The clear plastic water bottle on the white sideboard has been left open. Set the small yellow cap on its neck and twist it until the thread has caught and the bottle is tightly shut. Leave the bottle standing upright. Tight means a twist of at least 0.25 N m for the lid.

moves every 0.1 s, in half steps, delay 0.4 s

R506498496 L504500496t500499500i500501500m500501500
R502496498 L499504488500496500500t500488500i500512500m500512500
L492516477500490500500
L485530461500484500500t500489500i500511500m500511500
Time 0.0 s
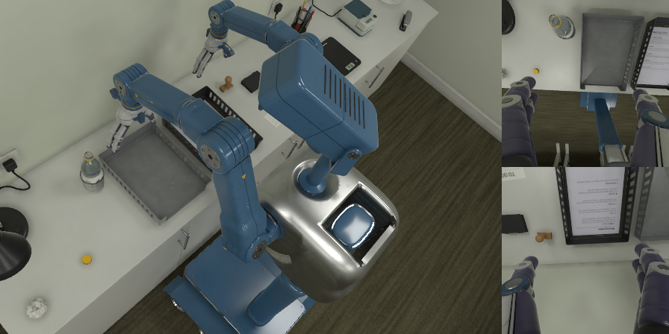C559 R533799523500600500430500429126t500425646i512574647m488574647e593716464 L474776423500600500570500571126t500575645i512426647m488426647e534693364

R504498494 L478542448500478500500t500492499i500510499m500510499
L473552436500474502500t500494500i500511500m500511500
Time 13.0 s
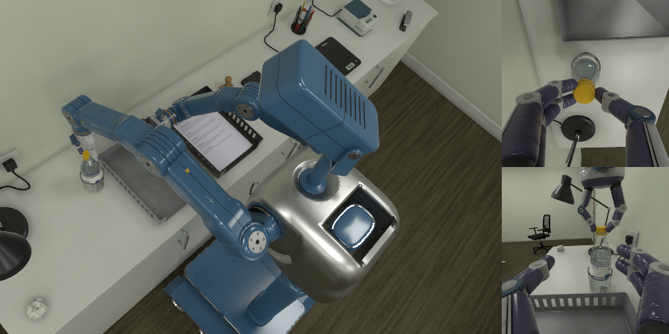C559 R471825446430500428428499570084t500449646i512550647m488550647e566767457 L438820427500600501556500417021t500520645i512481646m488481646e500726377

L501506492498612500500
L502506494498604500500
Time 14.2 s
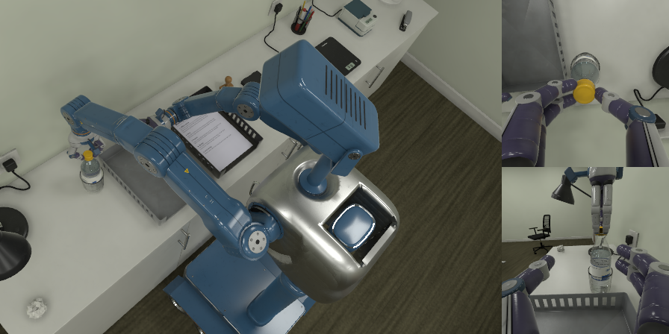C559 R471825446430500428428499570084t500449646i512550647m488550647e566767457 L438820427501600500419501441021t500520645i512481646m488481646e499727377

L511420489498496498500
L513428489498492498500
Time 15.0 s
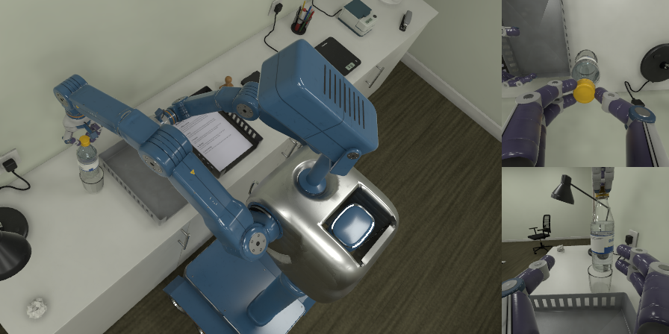C559 R471825446430500428428500570084t500449646i512550647m488550647e566767457 L438796427502600502422503437021t500520645i512481646m488481646e503718373

L574504524500470500500
L573500537500468500500
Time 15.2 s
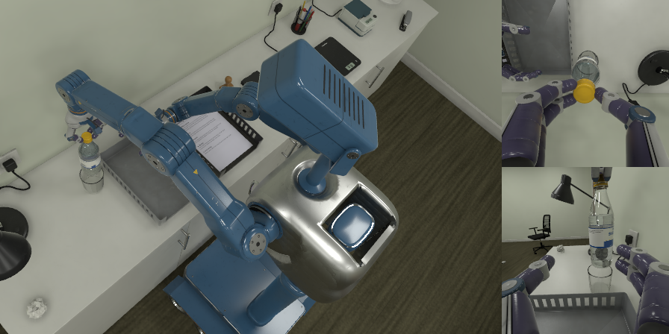C559 R471825446430500428428500570084t500449646i512550647m488550647e566767457 L440792428502600502427503432021t500520645i512481646m488481646e506715372

L565498543500470500500
L556496544502474498500
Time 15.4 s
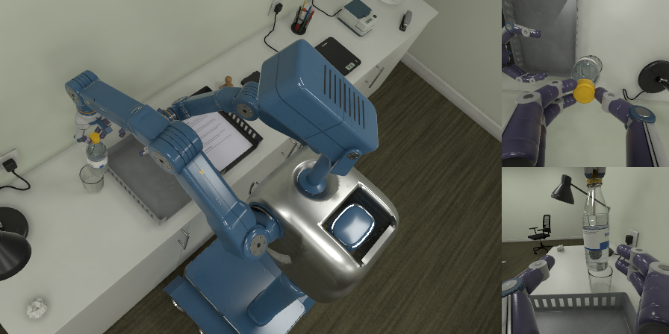C559 R471825446430500428428500570084t500449646i512550647m488550647e566767457 L447793428502600502433503426022t500520645i512481646m488481646e509711372

L545494539502478498500
L536494529502482500500
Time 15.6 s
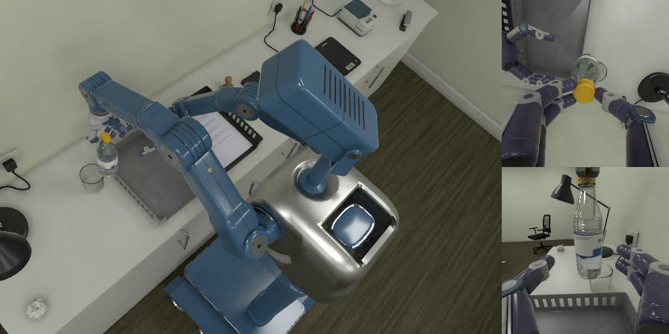C559 R471825446430500428428500570084t500449646i512550647m488550647e566767457 L454794430501600502442502419021t500520645i512481646m488481646e514708373

L530496522502486500500
L523494514500490500500
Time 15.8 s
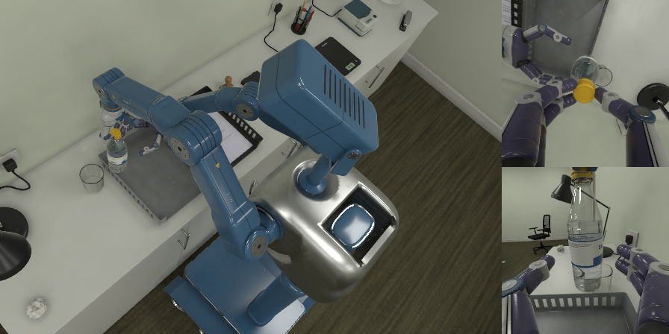C559 R471825446430500428428500570084t500449646i512550647m488550647e566767457 L461794435500600502451502413021t500520645i512481646m488481646e519706377

L515494507
hold
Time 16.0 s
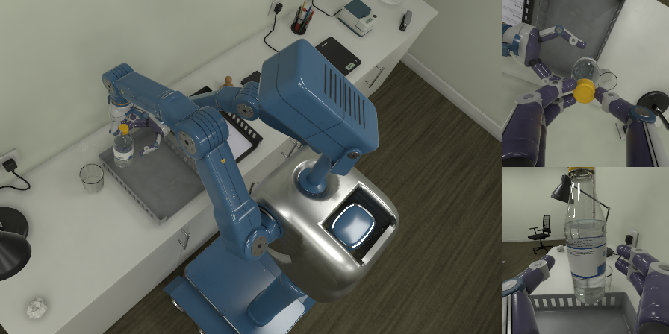C559 R471825446430500428428500570084t500449646i512550647m488550647e566767457 L466794440501600502459502409022t500520645i512481646m488481646e523707380

L504496496502500498500
hold
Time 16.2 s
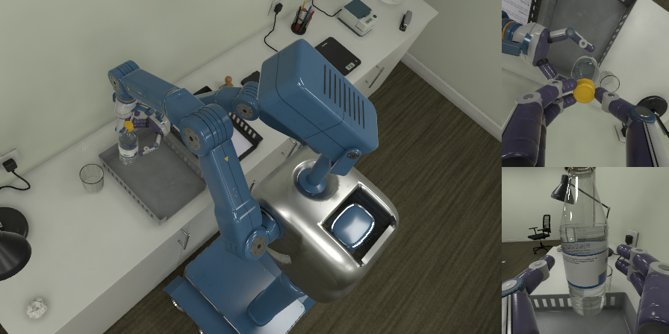C559 R471825446430500428428499570084t500449646i512550647m488550647e566767457 L468794443500600502464502407021t500520645i512481646m488481646e525707383

hold
hold
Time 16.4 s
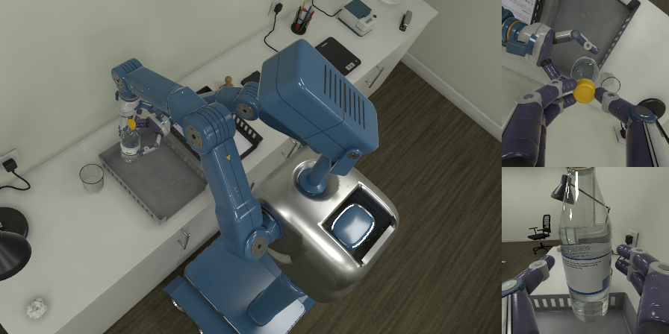C559 R471825446430500428428499570084t500449646i512550647m488550647e566767457 L470794444500600502467502406022t500520645i512481646m488481646e526707384

hold
L508494497
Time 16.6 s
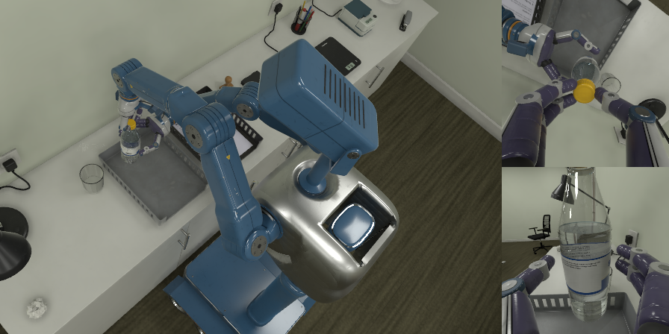C559 R471825446430500428428499570084t500449646i512550647m488550647e566767457 L470794445501600502467502406021t500520645i512481646m488481646e526707384

hold
hold
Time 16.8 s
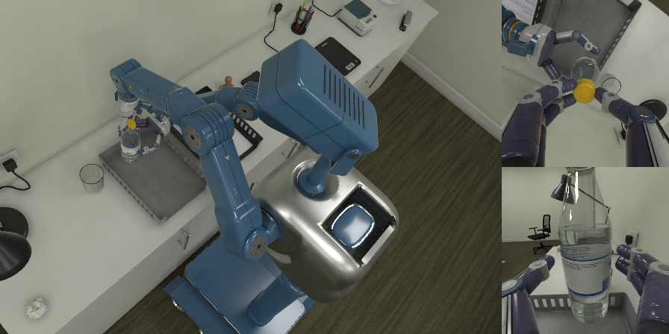C559 R471825446430500428428499570084t500449646i512550647m488550647e566767457 L470794444501600503467503406021t500520645i512481646m488481646e526707383

hold
hold
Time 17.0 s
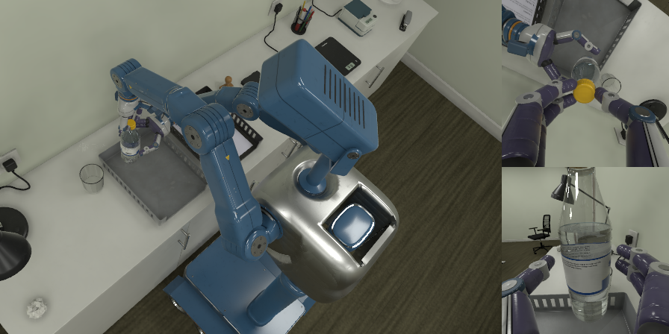C559 R471825446430500428428499570084t500449646i512550647m488550647e566767457 L470794444501600503467503406021t500520645i512481646m488481646e526707383

R510498493t500514500i500488500m500488500
R508500495
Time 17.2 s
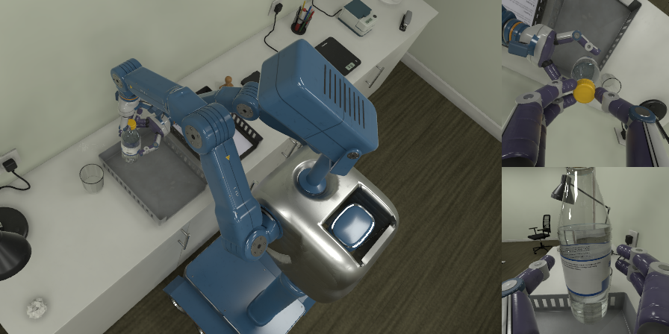C559 R471825446430500428428499570084t500449646i512550647m488550647e566767457 L470794445501600503467503406021t500520645i512481646m488481646e526707384

Ri500488500m500488500
Rt500507500i500488500m500488500
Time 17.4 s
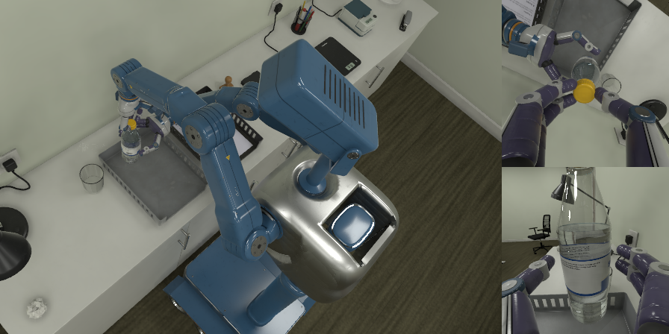C559 R471825446430500428428499570084t500449646i512550647m488550647e566767457 L470794445501600503467503406021t500520645i512481646m488481646e526707384

Rt500499500i500499500m500499500
Rt500509498i500494499m500494499
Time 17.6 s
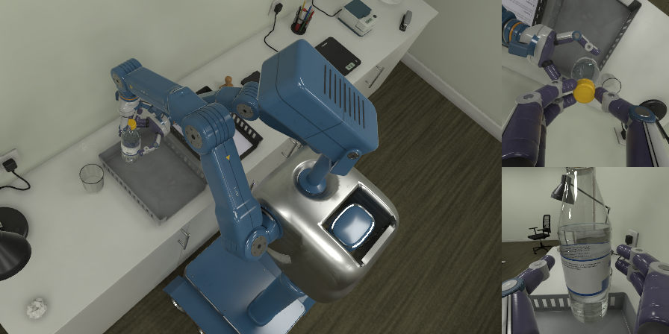C559 R471825446430500428428499570080t500451646i512548647m488548647e566768457 L470794445501600503467503406021t500520645i512481646m488481646e526707384

Rt500521495i500488497m500488497
Rt500528492i500482496m500481496
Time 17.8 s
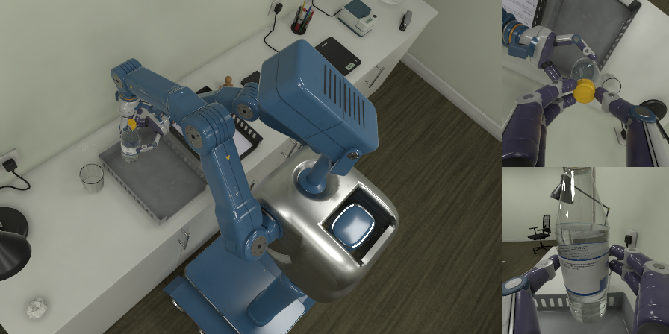C559 R470825447430500428428499570061t500461646i512539647m488539647e566768457 L470794445501600503467503406022t500520645i512481646m488481646e526707384

Rt500525493i500482496
Rt500527492i500479495m500478495
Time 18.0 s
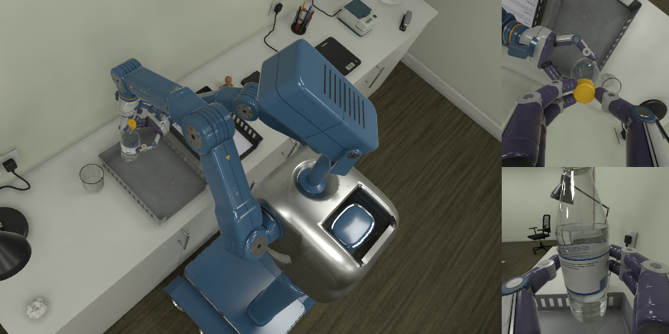C559 R470825447430500428428499570059t500460646i512536647m488536647e566768457 L470794445501600503467503406021t500520645i512481646m488481646e526707384

Rt500526493i500478495
hold
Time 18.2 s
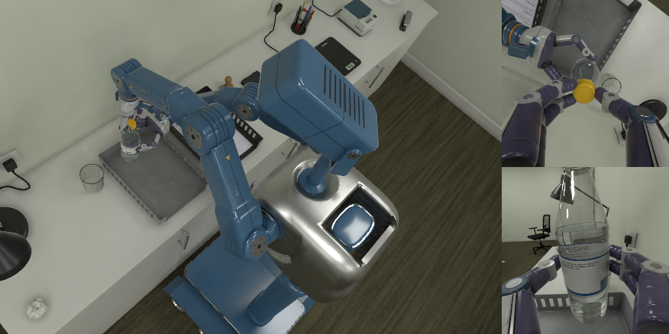C559 R470825447430500428428499570057t500462645i512536647m488537647e566768457 L470794445501600503467503406021t500520645i512481646m488481646e526707384

hold
L506496496500504502500
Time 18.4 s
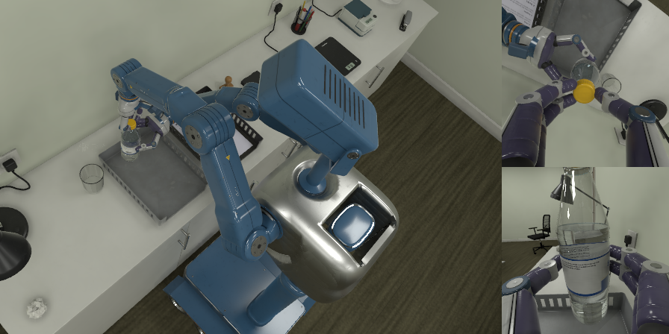C559 R470825447430500428429499570054t500464645i512536646m488536646e566768457 L470794445501600503467503406021t500520645i512481646m488481646e526707384

L506496498500516502500
L506494498500528500500
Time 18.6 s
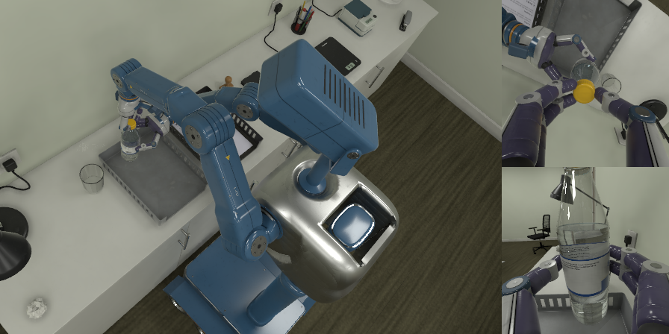C559 R470825447430500429429499570054t500465645i512535646m488536646e566768457 L470794445501600503467503406021t500520645i512481646m488481646e526707384

L506494496500534500500
L504496496500536500500
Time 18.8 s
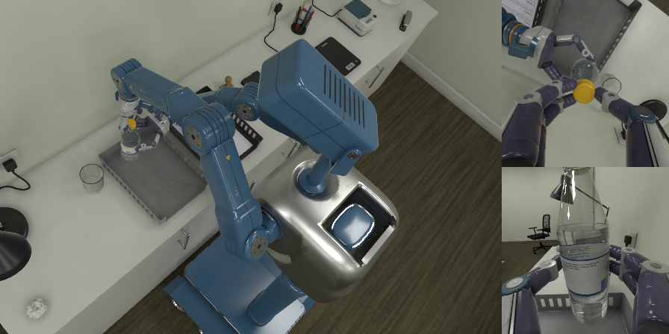C559 R470825447430500429429499570053t500465645i512535646m488536646e566768457 L470794445501600503467503406021t500520645i512481646m488481646e526707384

L504496496500536500500
L506496496500536500500
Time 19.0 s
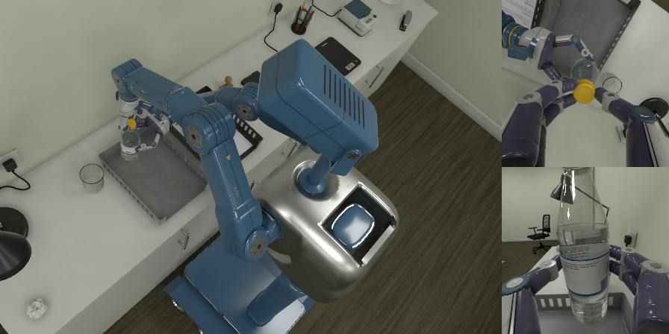C559 R470825447430500429429499570053t500465645i512535646m488536646e566768457 L470794445501600503462503407021t500520645i512481646m488481646e526707384

L506496498500536500500
L506498498500538500500
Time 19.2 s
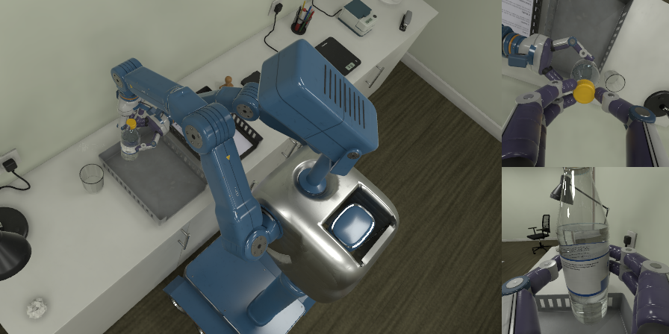C559 R470825447430500429429498570053t500464645i512535646m488535646e566768457 L470794445501600502451503413021t500520645i512481646m488481646e526707384

Rt500527492i500480496m500480496 L506498496500538500500
L506498496500536500500
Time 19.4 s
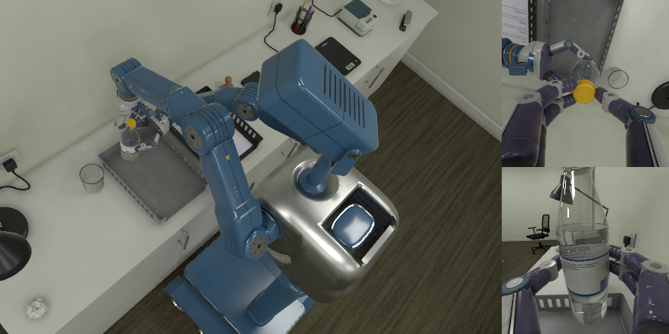C559 R470825447430500429429498570053t500464645i512535646m488535646e566768457 L470794445502600502443503418021t500520645i512481646m488481646e526707384

L508498495500524500500m500517493
hold
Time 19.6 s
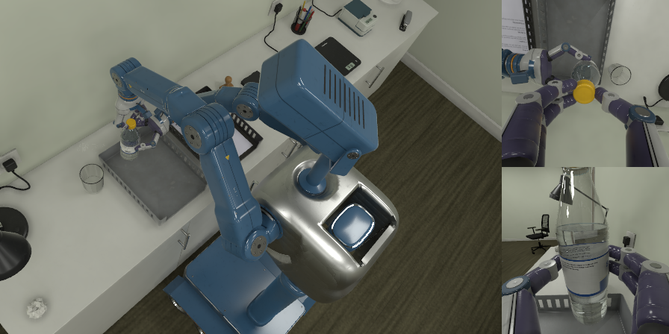C559 R470825447429500429429498571053t500464645i512534646m488535646e566768457 L470794445502600502431503428021t500520645i512481646m488482646e526707384

hold
L506498496500518500500
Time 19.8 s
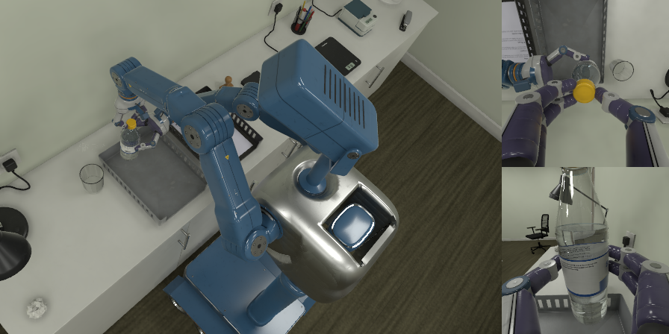C559 R470825447429500429429497571053t500464645i512534646m488535646e566768457 L470794445502600502424503435021t500520645i512481646m488482646e525707384

L506498496500532500500
L506498496500526500500i500521491m500515494
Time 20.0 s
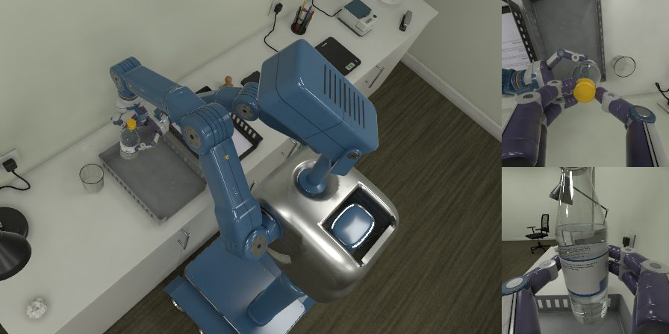C559 R470825447429500429429497571053t500464645i512534646m488535646e566768457 L470794445502600501416503445021t500520645i512480646m488484646e525708384

L508498495
hold
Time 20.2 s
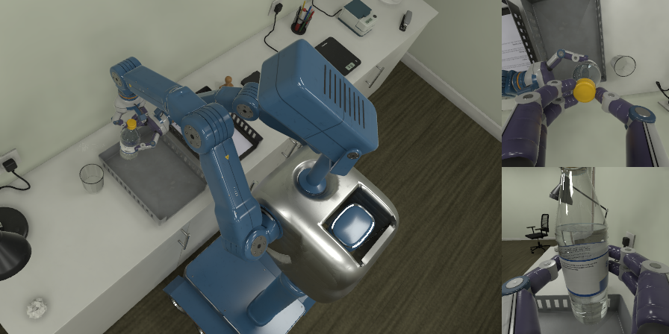C559 R470824447429500429429496571053t500464645i512534646m488535646e566768457 L470794445502600501416503445021t500520645i512480646m488484646e526708384

hold
L508502495t500482493i500517494m500511496
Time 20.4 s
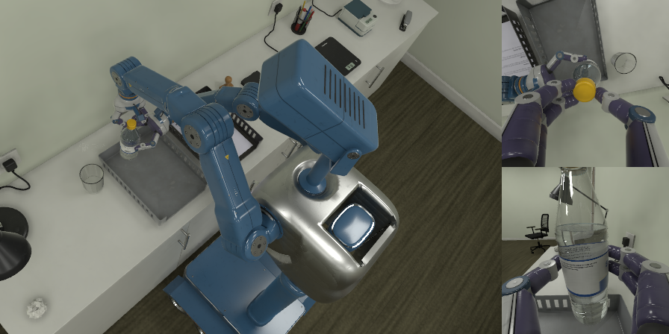C559 R470824447429500429429496571053t500464645i512534646m488535646e566768457 L470793445502600501411502455021t500520645i512480646m488484645e525708384

Lt500494498i500506498m500504499
Lt500501500i500499500m500499500
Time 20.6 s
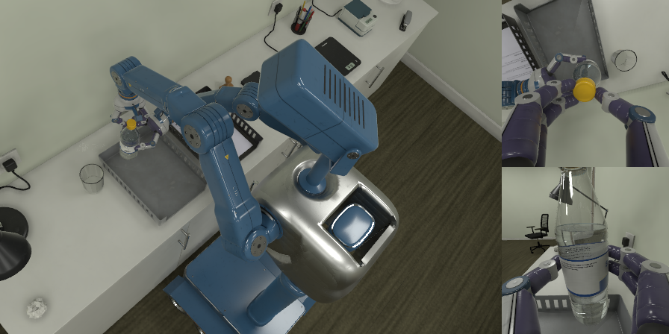C559 R469824447429500429429496571053t500464645i512534646m488535646e566768457 L470793445502600501409502458021t500520645i512480646m488485645e525708384

Lt500503500i500497500m500497500
Lt500504500i500495500m500494500
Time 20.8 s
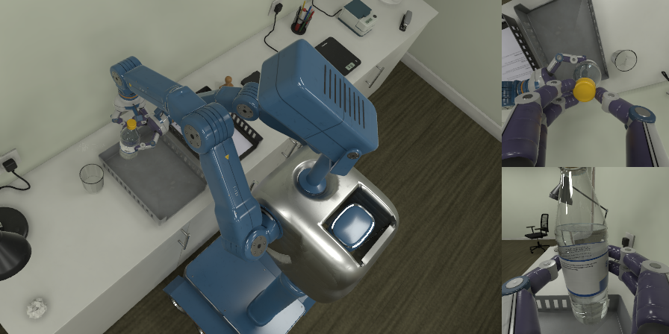C559 R469824447429500429429496571053t500464645i512534646m488535646e566768457 L470793445502600501409502458021t500520645i512480646m488485645e526708384

Lt500507500i500492500m500488501
Lt500507499i500495500m500487501
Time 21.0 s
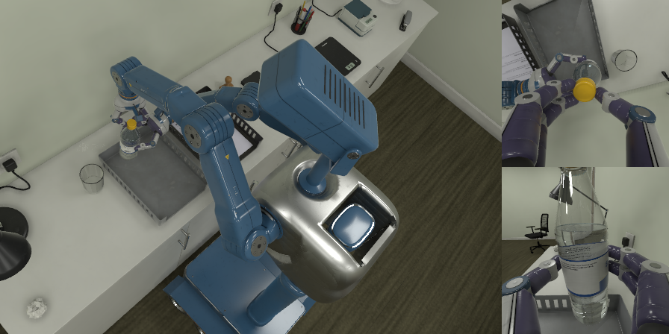C559 R470824447429500429429496571053t500464645i512534646m488535646e566768457 L470794445502600501409502458021t500520645i512480646m488485645e526708384

Lt500504500i500498500m500492501
R513498489496498496500 Lt500501500m500497501
